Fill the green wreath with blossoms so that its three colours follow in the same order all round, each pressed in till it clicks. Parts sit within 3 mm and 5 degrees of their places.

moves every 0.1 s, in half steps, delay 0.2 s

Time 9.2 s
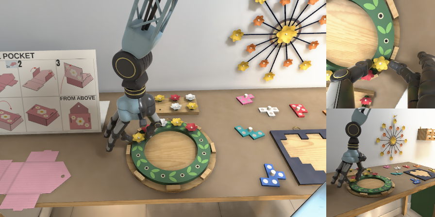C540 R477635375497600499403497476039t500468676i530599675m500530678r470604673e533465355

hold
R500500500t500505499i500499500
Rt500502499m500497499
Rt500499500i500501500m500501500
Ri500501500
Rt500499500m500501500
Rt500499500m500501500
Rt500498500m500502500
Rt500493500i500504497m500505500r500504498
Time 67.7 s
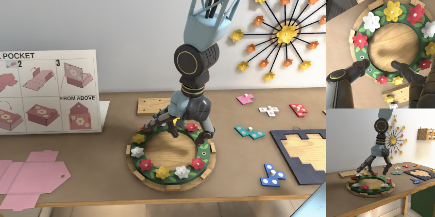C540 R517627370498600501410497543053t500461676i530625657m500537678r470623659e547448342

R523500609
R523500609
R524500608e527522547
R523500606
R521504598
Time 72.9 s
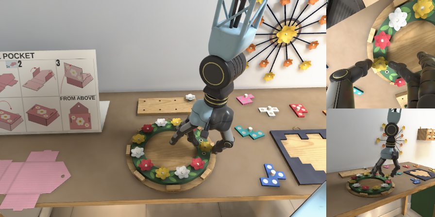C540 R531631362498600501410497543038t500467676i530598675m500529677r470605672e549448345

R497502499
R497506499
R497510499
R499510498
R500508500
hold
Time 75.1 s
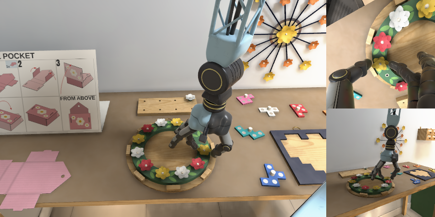C540 R530635361497600501410497543041t500466676i530598675m500531678r470605672e546452348

Ri500518489r500513491
Rt500498500i500519487m500503500r500512490
Ri500513490r500511491
Ri500509493r500509492
R500494500r500509492
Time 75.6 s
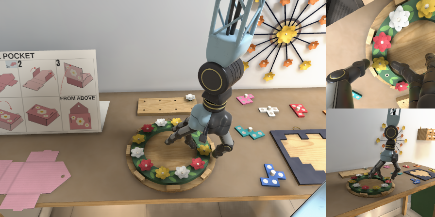C540 R530635361497600501410497543053t500460676i530615665m500537678r470616665e546452348

R500486500i500503498r500505496
R497478502r500505496
R490474506
R476478511r500501499
R464488518r500501499
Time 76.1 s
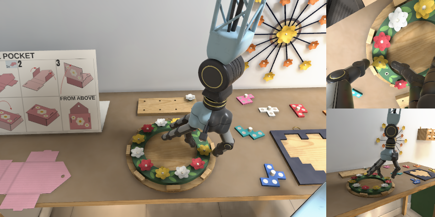C540 R530633361497600501410497543053t500460676i530624657m500537678r470623658e548450346

R459498521
R464508518
R475514512
R489516504
R498514501
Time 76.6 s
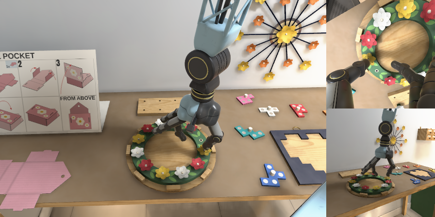C540 R522630366498600501410497543053t500460676i530624658m500537678r470623658e547449344

R500516500
R500518500
Rt500499501
hold
hold
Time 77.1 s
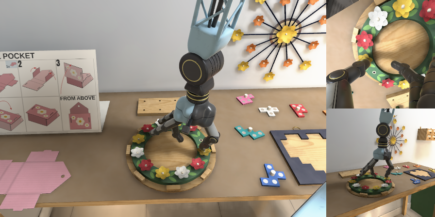C540 R520632366499600501410499543053t500461675i530624658m500537678r470623658e544451345

R499494503t500498502
R500478509
R507470540503496505500t500499501
R510472575502490503500
R512484602498484501500t500501499
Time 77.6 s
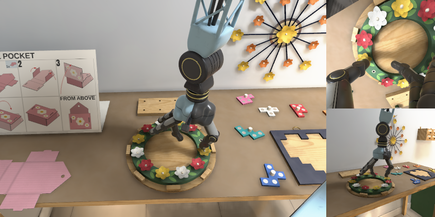C540 R520631367499600501410498543054t500460676i530624658m500537678r470623658e546450345

R512494610498484501500
R511500613500484500500
R511500613503484501500
R510500611501484502500
R513498612500486500500
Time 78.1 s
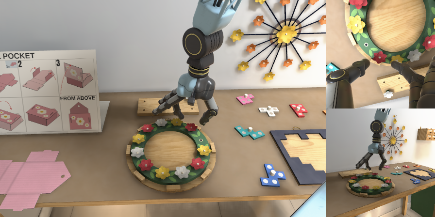C540 R523627392497600501405497531053t500460676i530624658m500537678r470623658e558452357

R513500612500486500500
R509500610503484501500
R511506604503484501500
R510512591500488500500
R506520559500492500500
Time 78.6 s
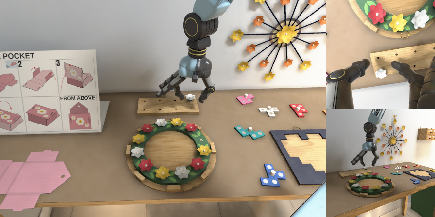C540 R525627421497600500401497517053t500461676i530624658m500537678r470623658e568461372

R502522529503496501500
R501516506
hold
hold
hold
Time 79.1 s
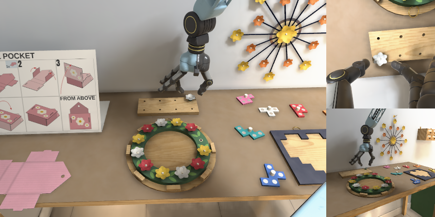C540 R527631435497600500401497510053t500460676i530624658m500537678r470623658e570468380

R499512498
R499522498
R499526498
R500522500
R500516500
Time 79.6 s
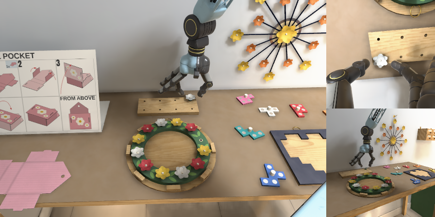C540 R527634435497600500401497510053t500460676i530624658m500537678r470623658e569470381

R500510500
hold
hold
hold
Rt500503500m500497500
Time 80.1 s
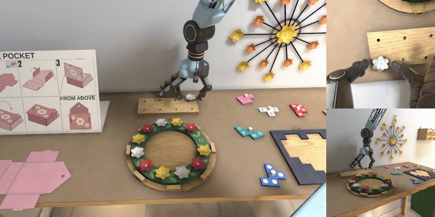C540 R527637435497600501401497510053t500461676i530624658m500537678r470623658e568472383

Rt500505500m500496500
Rm500496500
Rt500505500m500496500
Rt500505500m500496500
Rm500496500
Rt500501500r500501499
Rt500503499i500497502m500493498r500498501
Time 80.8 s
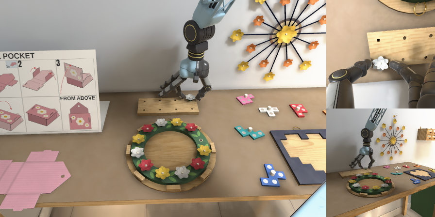C540 R527637435497600501401497510043t500466676i530624658m500532678r470623658e568472383

Rt500504499i500493506m500492498r500494505
Rt500506499i500491508m500492498r500492507
R500490500i500493505r500494505
R500474500i500495504r500495503
R500454488i500495504r500496503
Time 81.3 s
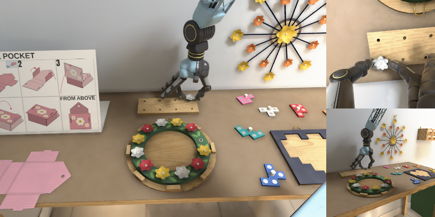C540 R527637435497600501401497510040t500467676i530615665m500530678r470615665e568472383

R501438469i500494504
R502444443i500497502r500501499
R506470416
R506494398
R506500393r500497502
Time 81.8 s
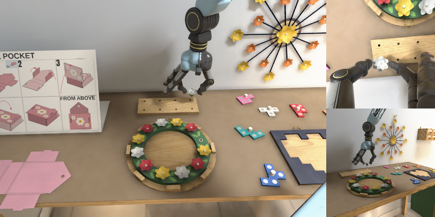C540 R527625426497600501401497510039t500468676i530605672m500530678r470609670e571462375

R506500393r500495503
R506500393
R506500393
R508500392
R506508398r500498501
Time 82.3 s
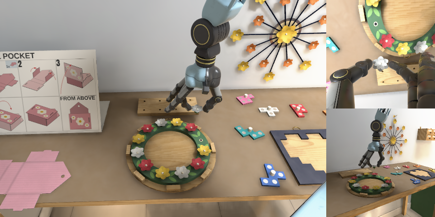C540 R529625398497600501401497510039t500468676i530606672m500530678r470605672e567452362

R504518413
R503526441
R502530471r500498501
R501524493
hold
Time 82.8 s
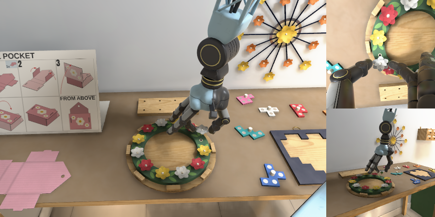C540 R530629377497600501401497510039t500468676i530606672m500530678r470603673e560449353

hold
Rr500498501
R500500500
R499502498
R500506496
R498508497
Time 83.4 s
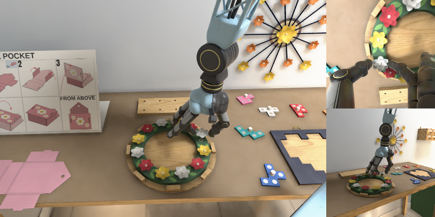C540 R530631376497600501401497510040t500468676i530606672m500530678r470600674e557451355

R499508498
R500508500
R502506499
R500506500
R500504500
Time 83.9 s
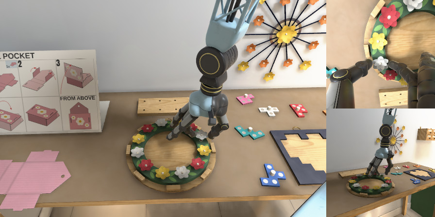C540 R530633376497600501401497510040t500468676i530606672m500530678r470600674e556452355

R500506500
R500508500
R500508500
hold
hold
